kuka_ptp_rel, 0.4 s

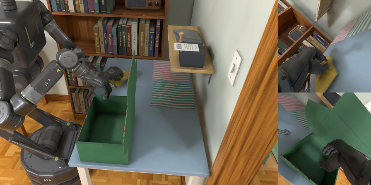R joints 34 58 -16 123 55 -90 30, 440 -310 1002, 0 0 -100, 99 11 0, 30, tips 15 24 124, 21 69 125, 4 70 125, -12 70 122, -28 72 109. L joints 37 -4 -62 69 -40 -114 88, 495 92 807, 21 54 -82, -57 -61 -54, 0, tips 17 -43 122, 21 -58 125, 4 -56 125, -13 -52 122, -28 -54 109. Torso joints 310. Base. Camera 605 -1078 1623, 1 78 -62, 100 0 1

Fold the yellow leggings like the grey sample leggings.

R: PTP_REL {A1 -0.06, A2 0.00, A3 -0.01, A4 -0.01, A5 -0.03, A6 0.05, A7 -0.01}
R: GRIP(30.0)
L: PTP_REL {A1 0.62, A2 0.27, A3 -1.13, A4 -0.04, A5 1.34, A6 -0.55, A7 0.71}
L: GRIP(10.6)
L: SET_thumb({thumb_x -1.4, thumb_y 20.5, thumb_z 5.9})
L: SET_index({index_x 0.8, index_y -12.3, index_z 2.9})
L: SET_middle({middle_x -0.2, middle_y -11.6, middle_z 1.8})
L: SET_ring({ring_x 0.0, ring_y -7.8, ring_z 0.0})
L: SET_little({little_x -1.0, little_y -10.2, little_z 0.0})
